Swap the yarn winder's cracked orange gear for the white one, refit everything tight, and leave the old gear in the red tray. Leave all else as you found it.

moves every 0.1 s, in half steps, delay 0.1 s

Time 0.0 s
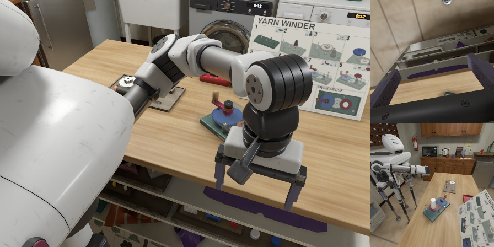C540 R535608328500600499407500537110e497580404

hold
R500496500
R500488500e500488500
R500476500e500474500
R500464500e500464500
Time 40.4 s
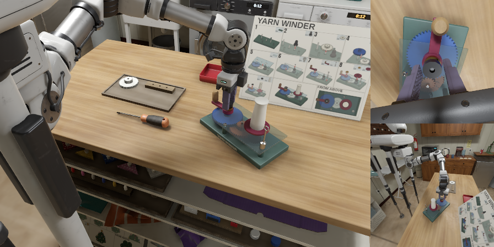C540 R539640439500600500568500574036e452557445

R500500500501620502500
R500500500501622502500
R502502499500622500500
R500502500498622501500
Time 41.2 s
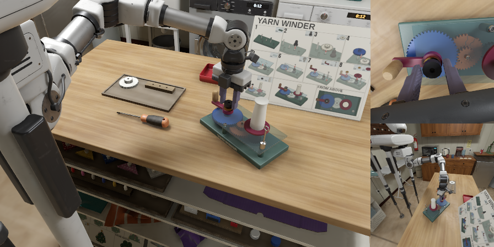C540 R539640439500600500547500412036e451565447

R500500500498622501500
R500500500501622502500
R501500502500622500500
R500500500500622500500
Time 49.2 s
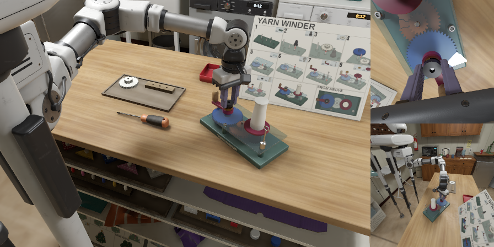C540 R539640439500600500426500432028e450570448

R500500500502378499500
R500500500502378499500
R500500500502378499500
R500500500502378499500
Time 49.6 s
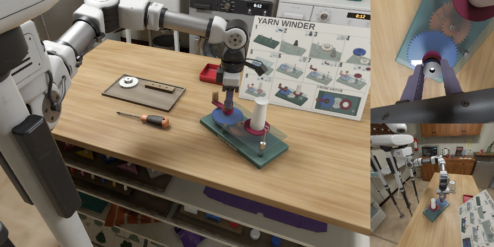C540 R539640439500600500518500402028e450567447

R500500500502378499500
R500500500502378499500
R500500500502378499500
R500500500502378501500
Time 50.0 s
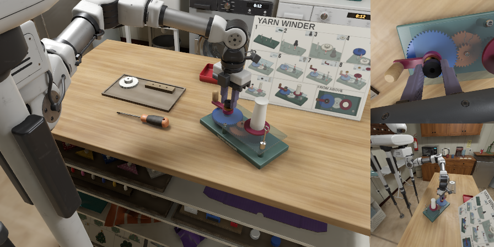C540 R539640439501600500583499444028e451564447

R500500500501378502500
R500500500500378500500
R500500500500378500500
R500500500501378502500
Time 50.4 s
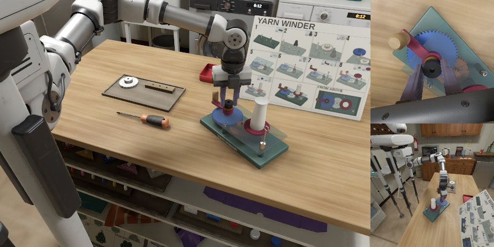C540 R539639439501600500596499529028e451560446

R500500500501376502500
R500500500500386500510
R498500501500428500508
R498500501500472500500
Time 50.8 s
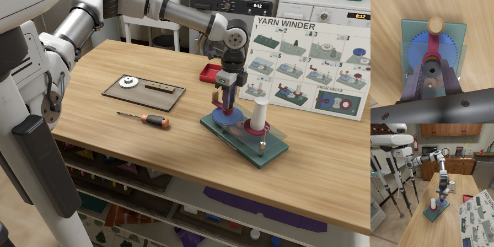C540 R539639439500600500549500587038e452556444

hold
hold
hold
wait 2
R500500500501550502500
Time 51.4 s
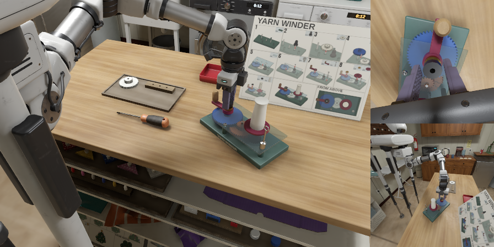C540 R539639439500600500547500588036e452556444

R502502499501600502500
R502502499500618500500
R500500500500620500500
R498500501500620500500
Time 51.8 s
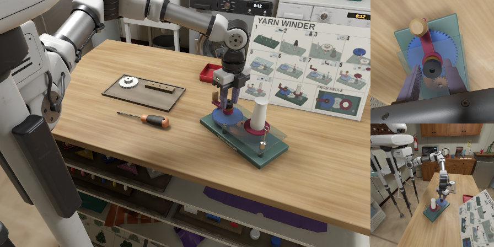C540 R539640439500600500592500539036e452560446

R500500500498620501500
R500500500498620501500
R500500500500622500500
R500500500500622500500
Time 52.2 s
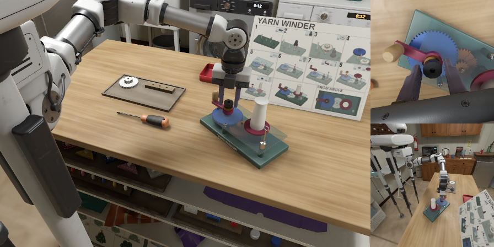C540 R539640439500600500588500453036e451564447

R500500500500620500500
R500500500500620500500
R500500500500620500500
R500500500500620500500
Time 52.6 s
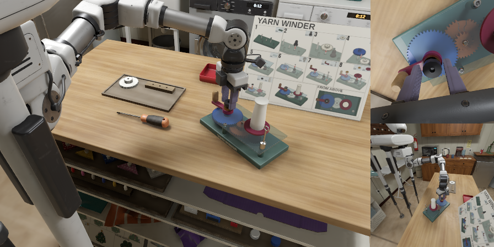C540 R539640439500600500519500402036e450567447

R500500500500620500500
R500500500501620502500
R500500500501620502500
R502500499498622501500
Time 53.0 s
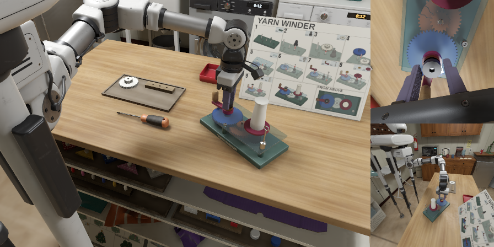C540 R539640439500600501436501423036e450569448

R500500500498622501500
R500500500500620500500
R500500500500620500500
R500500500501620502500
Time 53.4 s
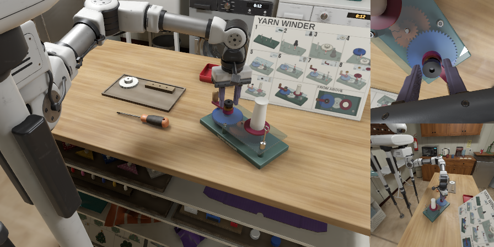C540 R539639439501600500400501502036e450571448

R500500500501620502500
R500500500500620500500
R500500500500612500484
R500500500500572500500
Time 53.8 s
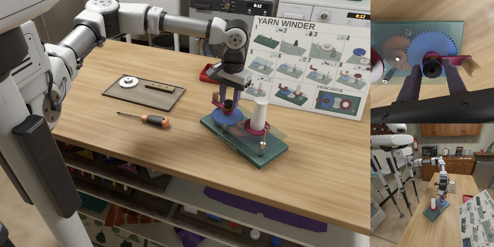C540 R539639439500600500438500578036e450573448

hold
R500500500500504500500
hold
hold
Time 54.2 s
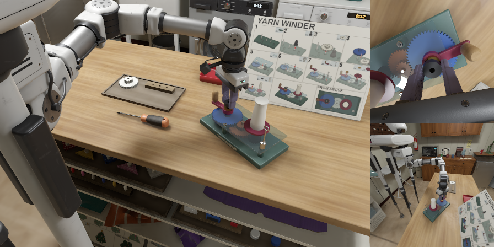C540 R539639439500600500456500590028e450573448

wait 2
R500500500500454500500
R500500500500408500500
R500500500500388500500
R500500500500386500500
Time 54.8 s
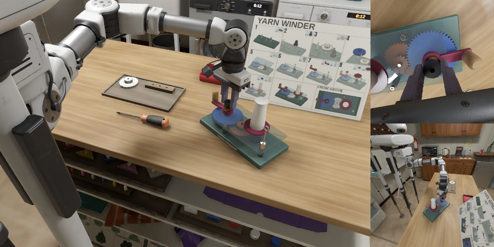C540 R539639439500600500423500563028e450572448

R500500500500386500500
R500500500500388500500e502498499
R500500500500388500500
R500500500502386499500
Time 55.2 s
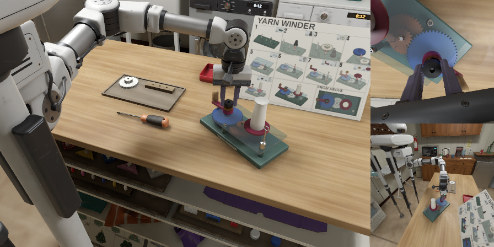C540 R539639439500600500401500485028e450571448

R500500500502386499500
R500500500500388500500
R500500500500388500500
R500500500502386499500
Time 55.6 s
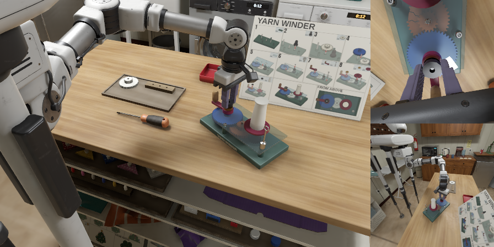C540 R539639439500600500444500417028e451568448

R500500500502386499500
R500500500502388499500
R500500500502388499500
R500500500502386499500
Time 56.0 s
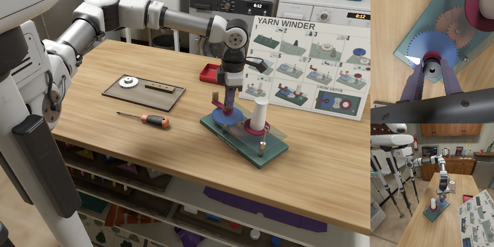C540 R539639439500600500534500406028e451566447

R500500500502386499500
R500500500502388499500
R500500500502388499500e501490498
R500500500502386499500
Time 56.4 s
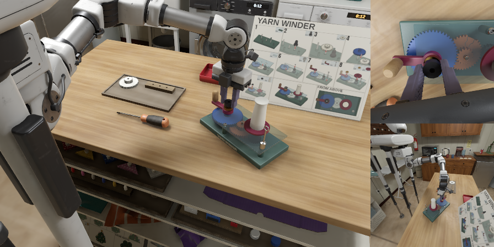C540 R539639439501600500592499462028e451563447

R500500500500386500500
R500500500501386502500
R500500500501388502500
R500498500500388500500
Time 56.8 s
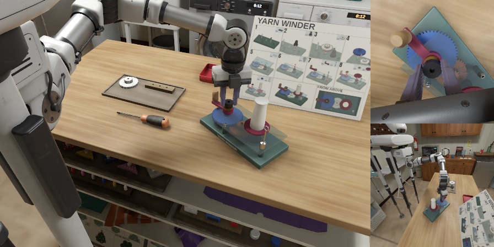C540 R539639439500600500594500534028e452559446

R500496500500386500500
R500496500500394500500
R498496501500434500500
R498498501500476500500
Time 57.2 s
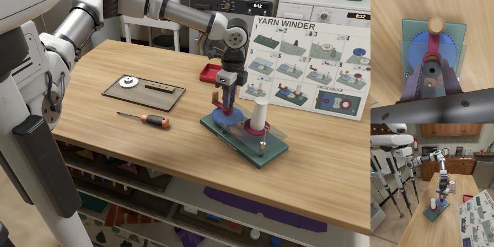C540 R539639439500600500544500590028e452555444

hold
hold
R500486500
R504472501
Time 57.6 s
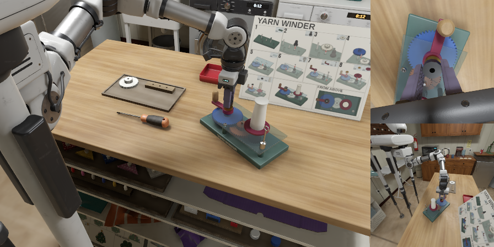C540 R539638439500600500540500592028e452555444

R520470507500504500500
R543478515500510500500
R569494525500516500500
R587510531502518499500
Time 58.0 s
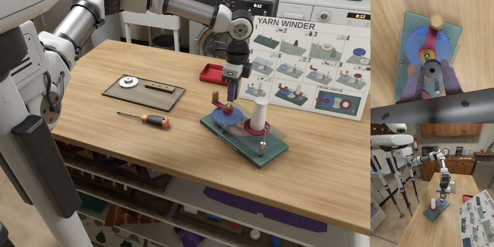C540 R545633441500600500544500590028e459556442

R591530532502520499500
R584546529502520499500
R569566525502520499500
R553580519502520499500
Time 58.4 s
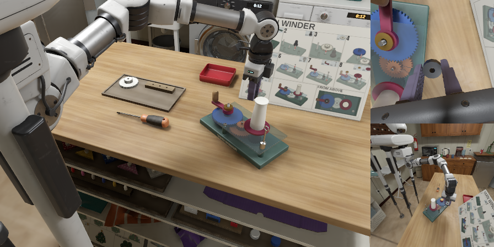C540 R563640447500600500557501582028e477568436

R532584512501520498500
R516578506501516498500
R505560503
R502540499500504500500
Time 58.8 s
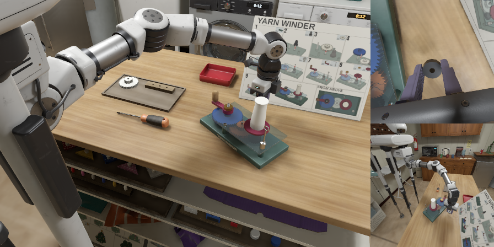C540 R569658450500600500567500575028e483578433

R498520501
hold
hold
R500500500
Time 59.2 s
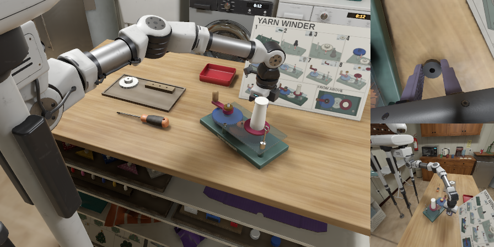C540 R569661450500600500567500574028e483580433

R500500500500500500514
hold
R500500500
hold
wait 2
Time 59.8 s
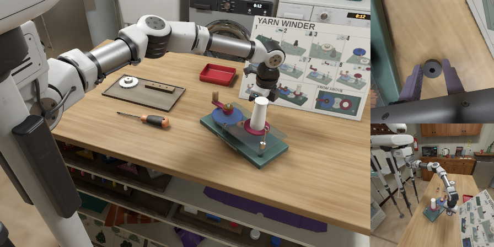C540 R569661450500600500567500574042e483580433

hold
hold
R500484500
R500466500500504500504
R498446501500528500500
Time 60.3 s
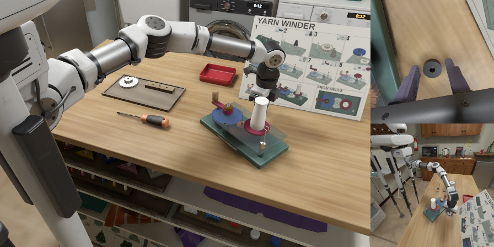C540 R569657450500600500568500573042e483578433

R491434498500556500500
R477418492500580500500
R459412484500594500500
R438420477500602500500
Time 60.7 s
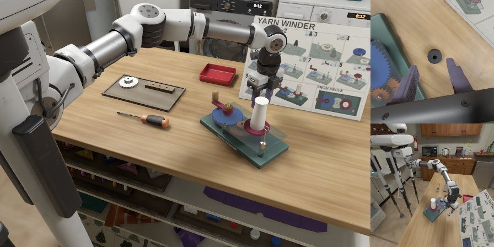C540 R566643448500600500593500537046e476568437

R420440472501604502500
R406462467499602502500
R404482467499596502500
R422500473499578502500
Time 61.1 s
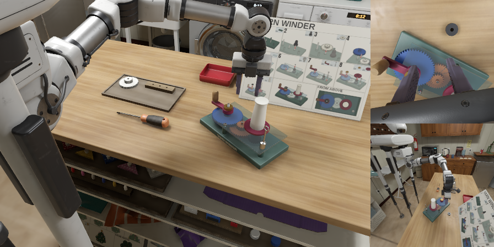C540 R546632442501600501589500455046e457560444

R447512481499558502500
R474512488498532501500
R491506496498510501500
hold
